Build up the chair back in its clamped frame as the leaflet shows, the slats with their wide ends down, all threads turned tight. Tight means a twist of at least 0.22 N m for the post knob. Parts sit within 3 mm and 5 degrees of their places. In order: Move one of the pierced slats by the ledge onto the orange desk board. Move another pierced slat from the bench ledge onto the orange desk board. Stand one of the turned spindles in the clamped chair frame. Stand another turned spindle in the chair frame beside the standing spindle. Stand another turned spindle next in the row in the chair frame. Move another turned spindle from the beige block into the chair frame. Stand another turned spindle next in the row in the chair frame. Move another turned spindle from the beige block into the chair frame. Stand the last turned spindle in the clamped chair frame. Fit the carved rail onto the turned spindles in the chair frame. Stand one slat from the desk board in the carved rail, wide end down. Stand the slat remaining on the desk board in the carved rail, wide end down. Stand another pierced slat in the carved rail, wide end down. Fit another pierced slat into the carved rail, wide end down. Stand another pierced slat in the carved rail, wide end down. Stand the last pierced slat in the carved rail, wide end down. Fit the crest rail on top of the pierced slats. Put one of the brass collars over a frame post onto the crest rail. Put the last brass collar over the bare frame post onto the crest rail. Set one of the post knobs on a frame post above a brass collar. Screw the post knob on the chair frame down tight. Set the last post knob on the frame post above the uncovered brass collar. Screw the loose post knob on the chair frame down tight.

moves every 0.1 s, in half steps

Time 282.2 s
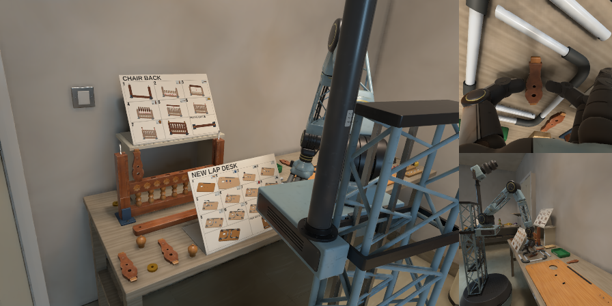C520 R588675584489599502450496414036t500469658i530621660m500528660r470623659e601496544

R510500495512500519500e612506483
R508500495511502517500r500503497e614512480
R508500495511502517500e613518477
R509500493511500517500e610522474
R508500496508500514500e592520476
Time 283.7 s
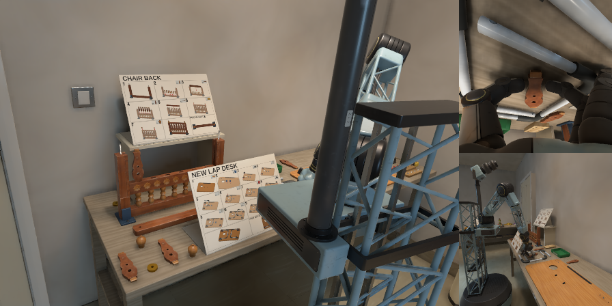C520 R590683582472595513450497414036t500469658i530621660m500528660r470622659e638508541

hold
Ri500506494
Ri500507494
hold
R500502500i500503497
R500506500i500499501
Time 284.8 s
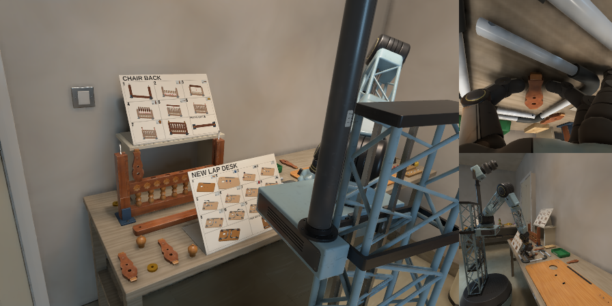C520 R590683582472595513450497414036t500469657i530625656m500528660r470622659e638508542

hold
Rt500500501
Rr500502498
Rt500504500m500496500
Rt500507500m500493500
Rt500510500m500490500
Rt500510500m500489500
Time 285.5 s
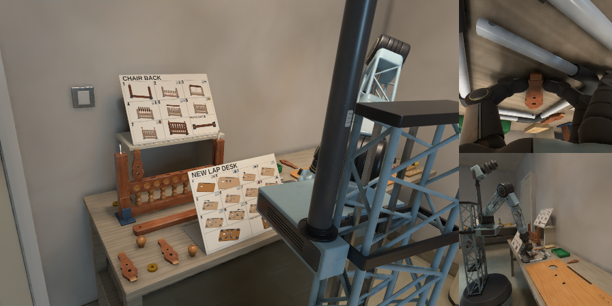C520 R590683582472595513450497414025t500475658i530625657m500523660r470621660e638508542

Rt500499500m500499500
Rt500502497i500497502m500489494r500501499
Rt500508493i500494505m500480487r500497502
Rt500513492i500492507m500475484r500494505
R500484500m500478487r500492506
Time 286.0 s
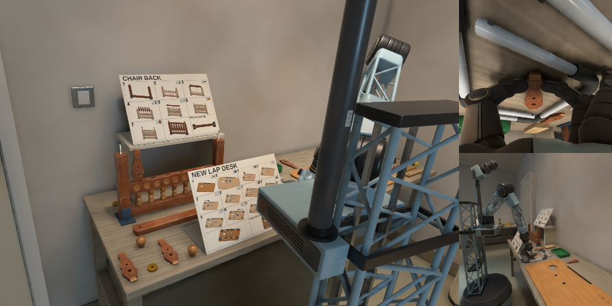C520 R590683581472595513450497414021t500475657i530623659m500519658r470618663e638508542

R501464503502500501500t500516493i500492506m500476487r500492506
R503452503500502500500i500491507r500494504
R506448506498506499500i500492506r500498501e494458470
R512450519494514498500i500492505e486460474
R526452533489524494500e471462481
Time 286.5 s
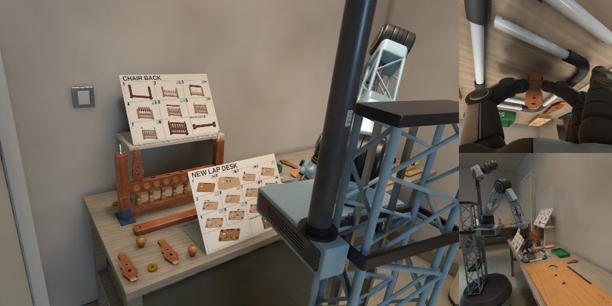C520 R592671584473595513445496417020t500476657i530610669m500520659r470604673e636499535

R538450548486534493500e451460489
R544444561484542492500i500494503m500475486r500504497e434460493
R547438564483546489500i500492504e422462497
R547436564483548488500
R538434561487550489500i500493503
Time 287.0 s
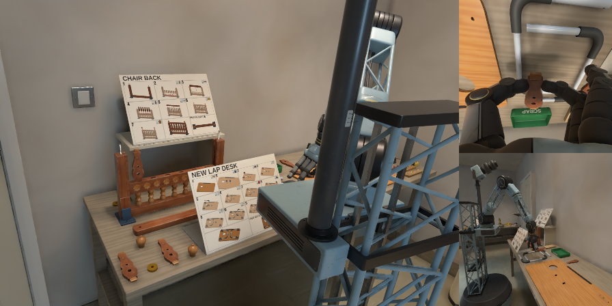C520 R604656599485599507417491445020t500476657i530600674m500520659r470602674e620488533

R524436551489552490500
R505438538492552493500
R485440529497552497500
R465442513501552503500
R446444502504552506500
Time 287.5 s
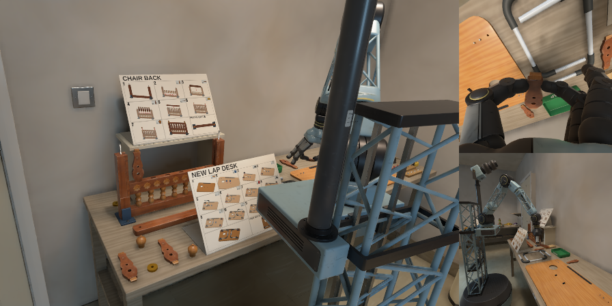C520 R604639609491599507401492493020t500476657i530596675m500520659r470602674e603481529

R429450489505548510500
R416456478506546513500
R410460472507542515500
R405462468508538518500
R406466466508536520500
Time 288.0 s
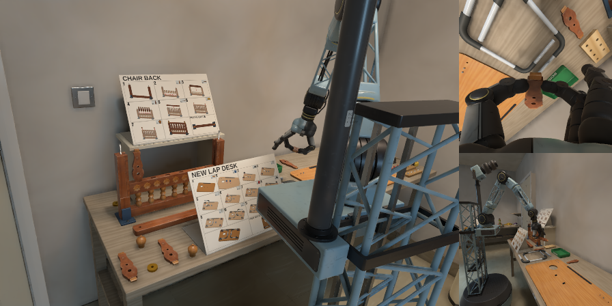C520 R581626603484597519408479533020t500476657i530596675m500520659r470602674e593470516

R406468466507536522500e482470451
R406466466506536524500
R404466465506536524500
R408466466504534523500
R407468468504532525500
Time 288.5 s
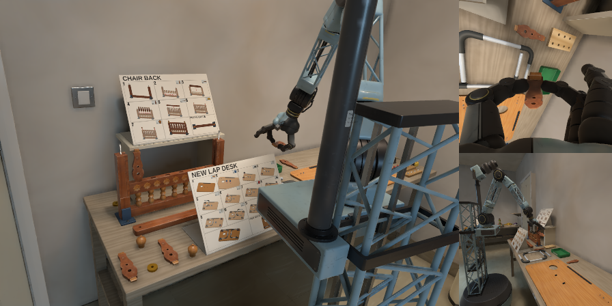C520 R555617594474591532431459560020t500476657i530596675m500520659r470602674e589462502

R420472473503528522500
R441480476502522518500
R447484481503516516500
R450486484501516515500
R457488484501514515500
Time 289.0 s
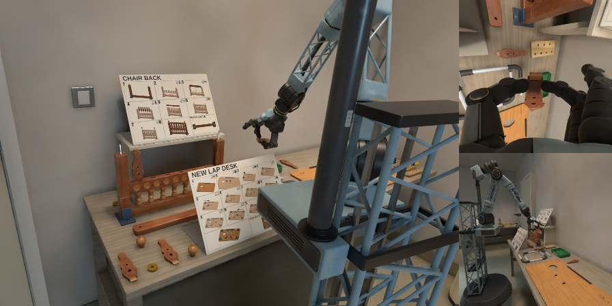C520 R537612588467585541454448572020t500476657i530596675m500520659r470602674e594460498

R461490484502512513500
R462488486502512513500
R461486486500514513500e548514515
R459488485500512513500e533512514
R444488478500516517500e537520526
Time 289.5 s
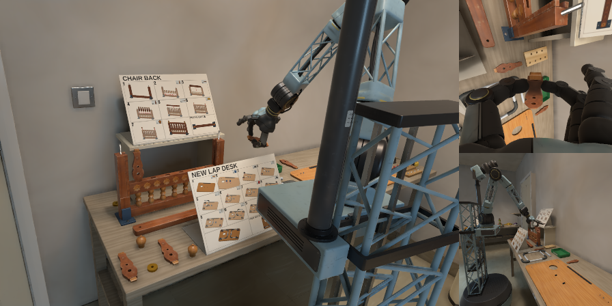C520 R526609584463581545469443576020t500476657i530596675m500520659r470602674e607464502

R426486469502524524500e547532547
R411486463500528530500e550548567
R404484461501528532500e544562584
R404486459501528532500e525572596
R403490456498528533500e501576603
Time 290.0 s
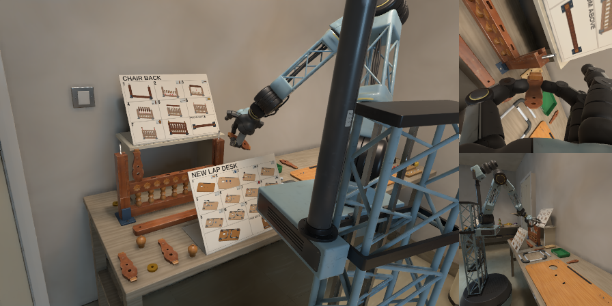C520 R503604575456570556505440580020t500476657i530596675m500520659r470602674e616476519

R402494454498526535500e475580604
R404496454500524536500e453580600
R405498457500524536500e432580592
R405498457498522535500e416578584
R408498456498522535500e405578574
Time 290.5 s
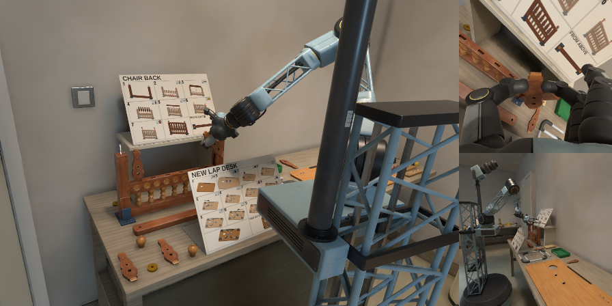C520 R476603562450556566543450575020t500476657i530596676m500520659r470602674e602497545

R408498456498522535500e393578565
R404498454497520537500e385580554
R402498454496518539500e380580544
R404498454496516539500e380580533
R407500458496516539500e380580520
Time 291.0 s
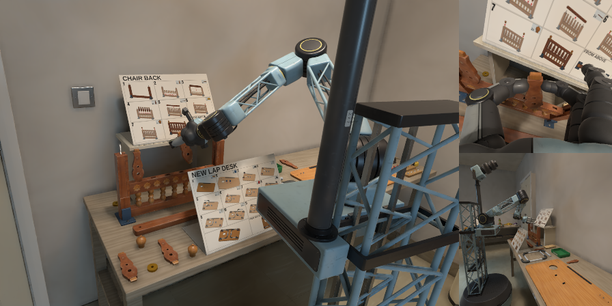C520 R450602550446540574570473566020t500476657i530596676m500520659r470602674e571518558

R413502460497514537500e386576510
R418502462498512535500e397570503
R429504466497508531500e412560496
R442512472497506525500e429556496
R461520484498504516500
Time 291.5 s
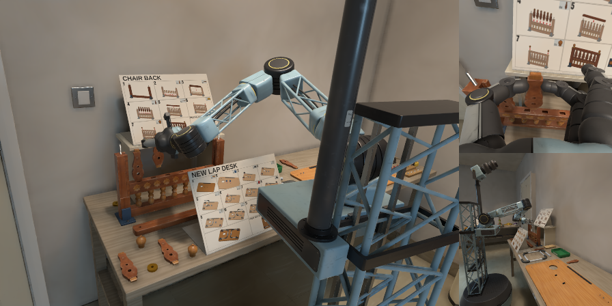C520 R429604540444527578581498559020t500476657i530596676m500520659r470602674e545536559

R483528494501502509500
R498524499
R503512499
hold
R500500500
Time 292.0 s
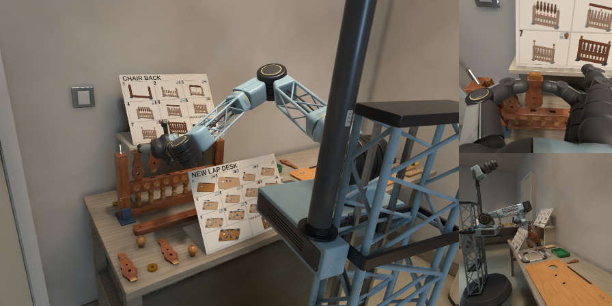C520 R427608539444524579582501558020t500476657i530596676m500520659r470602674e541541559

hold
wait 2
R499504502498500499500
R499508502
R499510504498502499500
R499510504497502497500
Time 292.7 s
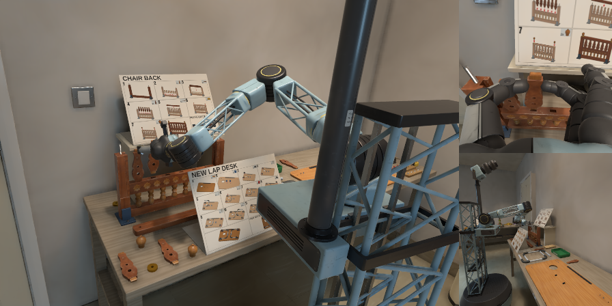C520 R426610540444526579582501557020t500476657i530596676m500520659r470602674e541542559

R499510504
R499510504498502499500
R499510504498502499500
R499510504496502499500
R499508504
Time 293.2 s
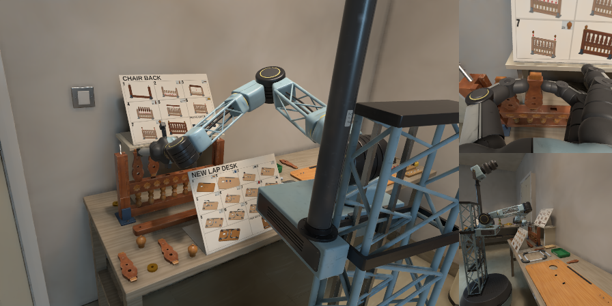C520 R426613541446528579583501556020t500476657i530596676m500520659r470602674e540544559

R499508502
R497508501
R497508503
R499510504
R499510502
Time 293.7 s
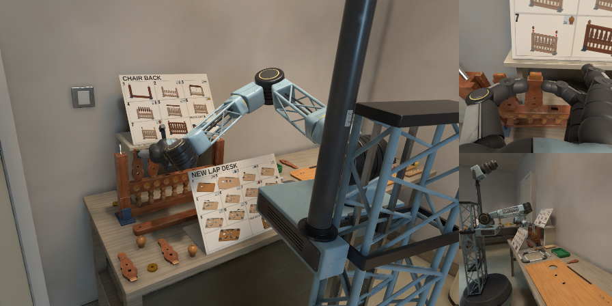C520 R425616542446528579583501556020t500476657i530596676m500520659r470602674e540545560

R499508502
R499508504
R499510502
R500510500
R501510498
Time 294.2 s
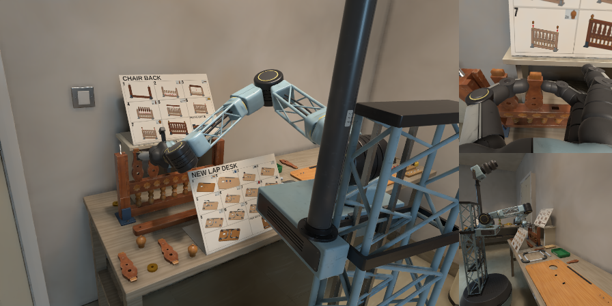C520 R425618542446528579583501556020t500476657i530596676m500520659r470602674e539547560

R501512498
R499500502
hold
hold
hold
hold
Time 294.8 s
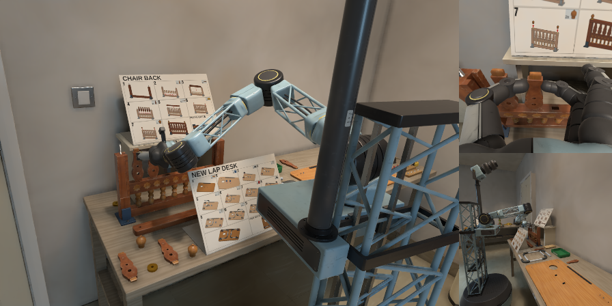C520 R425618542446529579583501556020t500476657i530596676m500520659r470602674e539547560

hold
Rt500511495i500499501m500482491r500505497
Rt500503499i500499500m500494498r500502499
Rt500499500i500500499m500499500r500501500
R500500500501500498500i500501500m500501500r500499500
Rt500499499i500501500
R501500496500500500500m500501499r500498501
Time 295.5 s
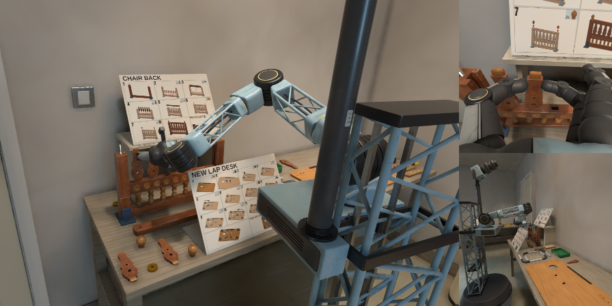C520 R425618542446529579583500556024t500474657i530596675m500522660r470601674e539546559

R513496481t500497500i500505498m500504500r500501500
R523492466t500496500m500505500
R532480454505498493500m500504500r500503499
R533470450512494485500t500499500i500513492m500502500r500511493
R532464454514494480500i500516490r500512492
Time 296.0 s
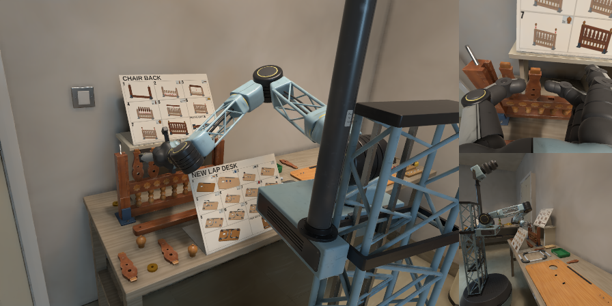C520 R431614533446529579581494558032t500471657i530603673m500526660r470604673e537541557

R528464459514494480500t500501501i500516489r500517487e490454479
R522468468512494483500i500513490e494462483
R517476476509496486500i500509493r500507494
R509486486505498491500i500506495r500506495
Ri500503497
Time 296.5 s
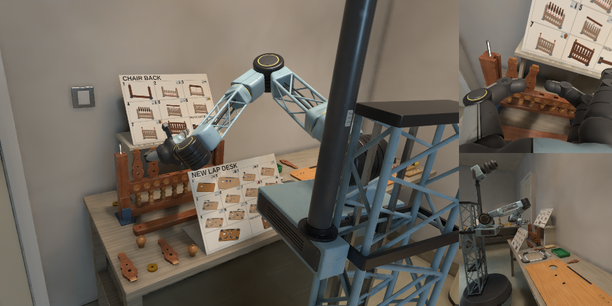C520 R437607525446529579576477560031t500472658i530624658m500526660r470616664e535532553

hold
Ri500504496r500505496
Ri500505496r500505496
Rt500498503i500504497m500502503r500503498
Rt500486512i500494504m500516513r500493505
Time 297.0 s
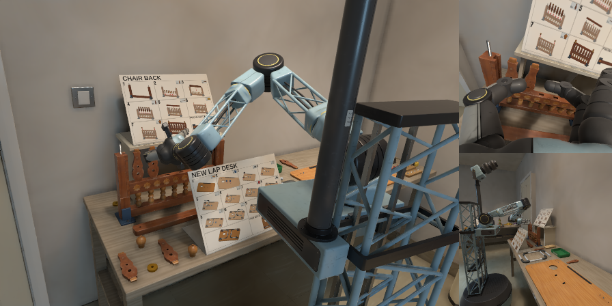C520 R437607525446529579577477560032t500471658i530623658m500527660r470622660e535532553

Rt500464520i500480514m500539520r500481513
Rt500444516i500472517m500549516r500479514
Rt500450507i500479511m500543506r500480510
hold
Rt500485496i500495501m500514497
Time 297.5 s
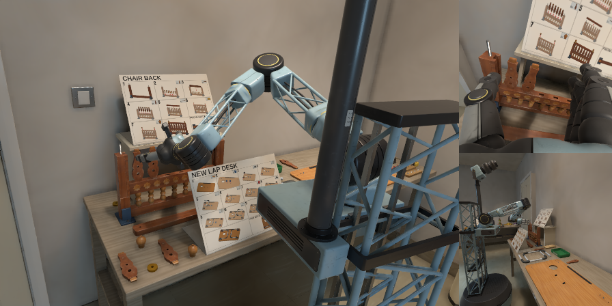C520 R437607525446529579577477560146t500413678i530592678m500582680r470592679e535532553

Rt500494498m500508498r500499499
hold
hold
hold
hold
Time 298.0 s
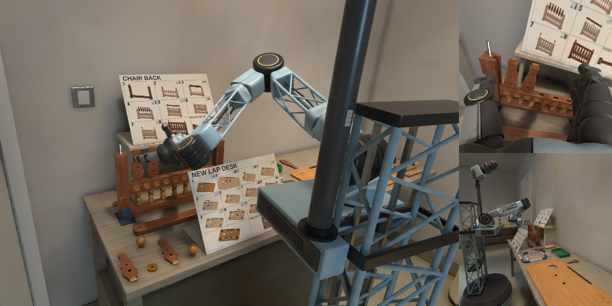C520 R437607525446529579577477560152t500407676i530590678m500590678r470591678e535532553

hold
hold
hold
hold
hold
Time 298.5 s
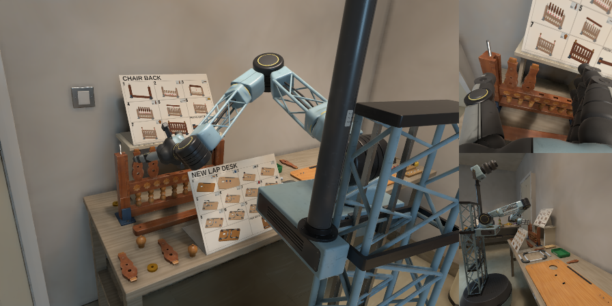C520 R437607525446529579577477560152t500407676i530590678m500590678r470591678e535532553

hold
R505490493492494497500t500504500i500496500m500496500r500496500
R507478486483488494500t500508500i500493500m500492500r500492500
R512468479475482493500t500510500i500490500m500490500r500490500
R511466474470476493500t500511500i500490500m500490500r500490500
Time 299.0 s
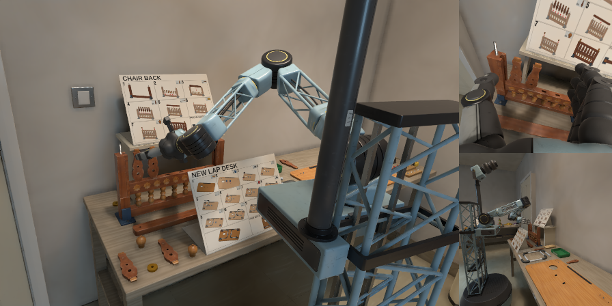C520 R438603522442539571571482568145t500415676i530583678m500583678r470583678e545527556

R512460472466472494500t500510500i500490500m500490500r500490500e618484532
R515454469464468493500t500508500i500490500m500489500r500489500e629494532
R516454468463464495500t500506500i500489500m500489500r500489500
R515456465461464496500t500506500i500489500m500489500r500489500
R514464461459466496500t500507500i500489500m500489500r500489500
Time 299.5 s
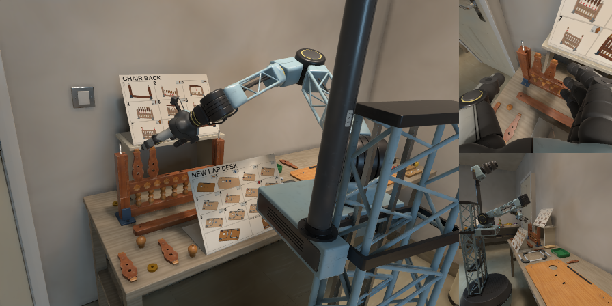C520 R441593513429561536548504588117t500426676i530567678m500566678r470566678e576526563

R514474456457470495500t500507500i500489500m500488500r500488500e586536521
R511496453456478486500t500508499i500489500m500488500r500488500e543534516
R510520450458488476500t500509499i500489500m500488500r500488500e499524508
R505546446464502465500t500510500i500488500m500488500r500488500e455506501
R501564451472514460500t500510500i500488500m500488500r500488500e420494492
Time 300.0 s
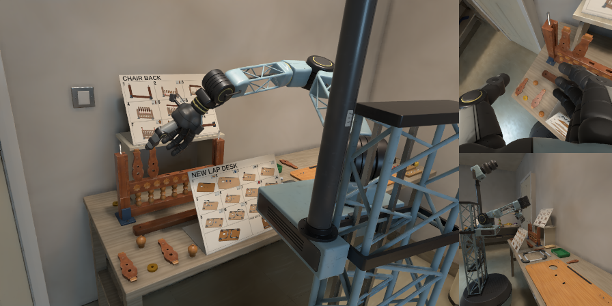C520 R444595499438579500540531586088t500437676i530550678m500549678r470549678e583531565

R499576457482520457500t500510500i500488500m500488500r500488500e398482482
R499584461489524455500t500510500i500488500m500488500r500488500e387482476
R500590464494524457500t500510500i500489500m500495500r500495500e386494473
R501596468497524463500t500511500i500495500m500495500r500495500e394510476
R504598476497522467500t500512500i500496500m500496500r500496500e407522481
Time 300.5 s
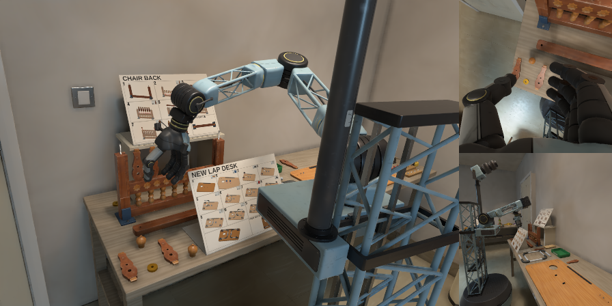C520 R445619489472596501567519571062t500451676i530534678m500536678r470536678e554530560

R506598479498518471500t500512500e418532485
R504600482497516478500t500503500m500499500r500499500e430542487
R505600485498514482500t500506499i500496499m500496499r500496499e441548491
R506600489498512487500t500502500i500499500m500499500r500499500e451554495
R507598492500510489500t500505500m500501500e460556498
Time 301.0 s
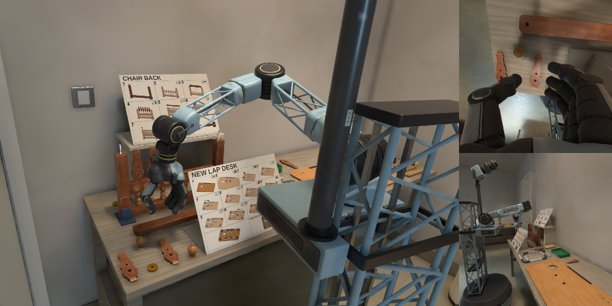C520 R447647484493600501580505560047t500461676i530531678m500531678r470531678e536542557

R508590495499508491500t500505499i500499500m500499500r500499500
R508580495498506495500t500512497i500494499m500494499r500494499
R505568498498504495500t500502500i500501500m500501500r500501500
R505558498499504496500m500502500
R503546497499504497500e489534500
